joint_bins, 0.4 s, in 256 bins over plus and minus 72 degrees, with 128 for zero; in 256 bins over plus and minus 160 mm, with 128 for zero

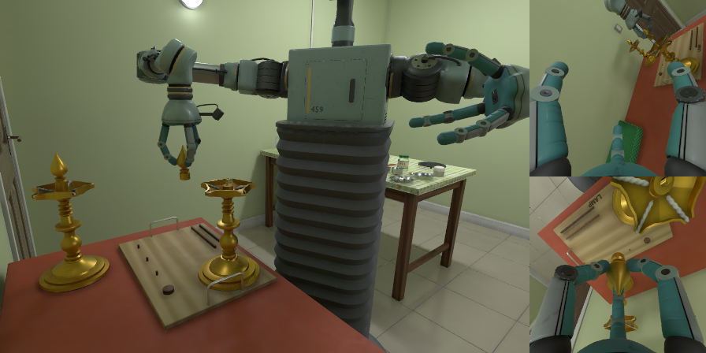R joints 103 67 -100 129 -119 108 -153, 372 -311 303, 0 0 -100, 100 0 0, 29, tips 0 -22 145, 20 11 145, -19 12 145. L joints 45 84 -48 118 -27 50 147, 411 224 452, 25 -96 -11, -88 -18 -43, 142, tips 0 82 147, 71 -41 147, -71 -41 147. Torso joints 467. Base. Camera 974 185 459, -88 -40 -25, -41 91 1

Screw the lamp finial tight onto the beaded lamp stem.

131 105 135 130 137 129 126 25 128 128 128 128 128 128 128 127 128 128 128 128 128 128 128 128 255 128 128 128 128 128 128 128 128 128 128 128 128 128
